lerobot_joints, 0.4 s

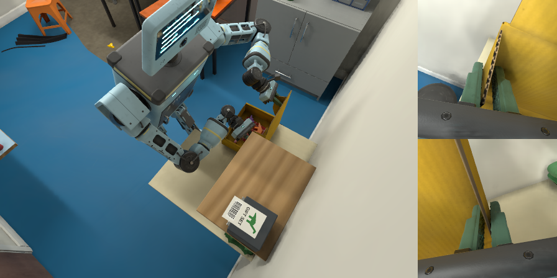R joints 68 -3 -87 93 -33 -103 -92, 501 66 920, 96 -17 -21, -18 -98 -2, 10. L joints 79 65 -72 138 -164 84 86, 492 298 975, 80 17 -57, 22 -97 3, 14. Torso joints 445. Base. Camera 639 -453 1936, -30 35 -89, 80 59 -3
{"right_j1.pos": 68.1, "right_j2.pos": -2.5, "right_j3.pos": -87.0, "right_j4.pos": 93.2, "right_j5.pos": -32.9, "right_j6.pos": -102.9, "right_j7.pos": -92.5, "right_grip.pos": 9, "left_j1.pos": 78.7, "left_j2.pos": 65.2, "left_j3.pos": -72.5, "left_j4.pos": 137.8, "left_j5.pos": -163.6, "left_j6.pos": 84.3, "left_j7.pos": 86.4, "left_grip.pos": 13, "t1.pos": 444.9, "forward.pos": 0.0, "left.pos": 0.0, "turn_left.pos": 0.0}

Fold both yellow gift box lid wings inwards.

{"right_j1.pos": 65.7, "right_j2.pos": -9.7, "right_j3.pos": -83.4, "right_j4.pos": 83.4, "right_j5.pos": -37.0, "right_j6.pos": -108.0, "right_j7.pos": -92.1, "right_grip.pos": 9, "left_j1.pos": 83.7, "left_j2.pos": 56.5, "left_j3.pos": -77.0, "left_j4.pos": 134.8, "left_j5.pos": -163.4, "left_j6.pos": 99.9, "left_j7.pos": 95.0, "left_grip.pos": 8, "t1.pos": 445.2, "forward.pos": 0.0, "left.pos": -0.1, "turn_left.pos": 0.0}
